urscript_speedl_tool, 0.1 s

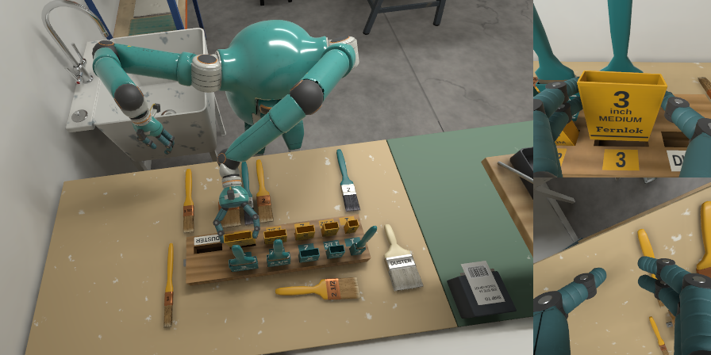R -400 830 574, 0 100 -1, 98 0 -22, 34, tips 0 -26 145, 12 25 146, -12 25 146. L -125 866 272, 13 32 -94, -99 5 -12, 79, tips 0 48 146, 12 -48 146, -12 -48 146. Base. Camera 1010, -4 88 47, 100 5 0

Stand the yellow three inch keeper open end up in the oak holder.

speedl(in_tool([0.000, 0.000, 0.000, 0.00, 0.00, 0.00]), a=5) # right
rq_move(186) # right
set_thumb([0.000, 0.000, 0.000]) # right
set_index([0.000, 0.000, 0.000]) # right
set_middle([0.000, 0.000, 0.000]) # right
speedl(in_tool([-0.038, 0.008, 0.007, 0.00, 0.00, 0.00]), a=5) # left
rq_move(125) # left
set_thumb([0.000, 0.000, 0.000]) # left
set_index([0.000, 0.000, 0.000]) # left
set_middle([0.000, 0.000, 0.000]) # left
set_base([0.000, 0.000, 0.00])
